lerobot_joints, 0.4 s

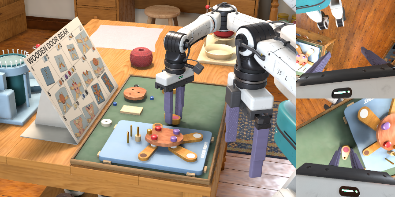R joints 82 76 -84 122 -92 89 -76, 366 -336 828, 0 1 -100, 86 52 1, 35. L joints 115 46 -83 115 117 -104 73, 357 178 1020, 0 0 -100, 0 100 0, 128. Torso joints 274. Camera 750 1000 1601, -19 -87 -45, -98 21 1
{"right_j1.pos": 82.3, "right_j2.pos": 76.5, "right_j3.pos": -84.0, "right_j4.pos": 122.0, "right_j5.pos": -91.8, "right_j6.pos": 89.3, "right_j7.pos": -75.6, "right_grip.pos": 27, "left_j1.pos": 114.9, "left_j2.pos": 45.9, "left_j3.pos": -83.5, "left_j4.pos": 115.0, "left_j5.pos": 116.8, "left_j6.pos": -104.1, "left_j7.pos": 73.5, "left_grip.pos": 100, "t1.pos": 274.2}

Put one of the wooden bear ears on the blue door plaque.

{"right_j1.pos": 87.9, "right_j2.pos": 72.3, "right_j3.pos": -78.8, "right_j4.pos": 118.6, "right_j5.pos": -85.9, "right_j6.pos": 97.8, "right_j7.pos": -59.4, "right_grip.pos": 19, "left_j1.pos": 114.9, "left_j2.pos": 45.9, "left_j3.pos": -83.5, "left_j4.pos": 114.8, "left_j5.pos": 116.7, "left_j6.pos": -104.1, "left_j7.pos": 73.4, "left_grip.pos": 100, "t1.pos": 274.2}
